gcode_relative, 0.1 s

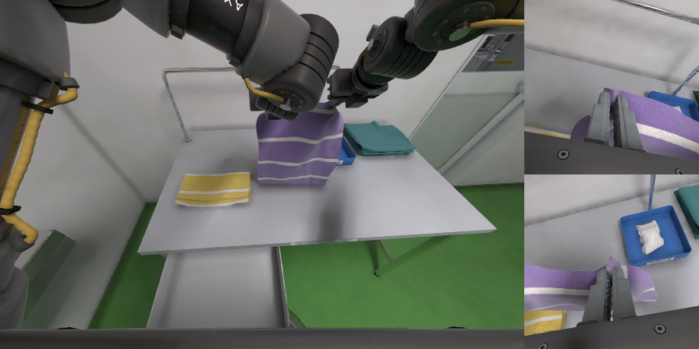R 602 -201 1190, 71 5 -70, 7 -100 -1, 5. L 618 -21 1181, 88 6 -47, 7 -100 0, 7. Base. Head 0 47. Camera 130 0 1403, 68 0 -73, 0 -100 0

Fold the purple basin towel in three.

T1 G91 G1 X0.0 Y0.0 Z0.0 A0.0 B0.0 C0.0 S0.0
T2 G91 G1 X0.0 Y0.0 Z0.0 A0.0 B0.0 C0.0 S7.4
